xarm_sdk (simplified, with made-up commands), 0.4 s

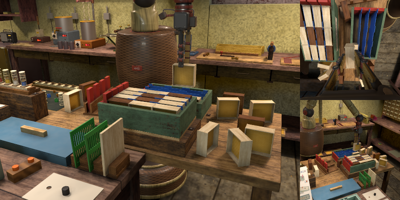R 585 318 988, 1 0 -100, -100 8 -1, 31. Base. Camera 1604 481 1211, -90 -26 -35, -27 96 -2
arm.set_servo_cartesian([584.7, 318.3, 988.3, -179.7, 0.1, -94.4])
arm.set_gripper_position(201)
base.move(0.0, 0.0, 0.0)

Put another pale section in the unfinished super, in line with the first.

arm.set_servo_cartesian([544.8, 258.7, 953.6, -179.9, 0.0, -98.3])
arm.set_gripper_position(177)
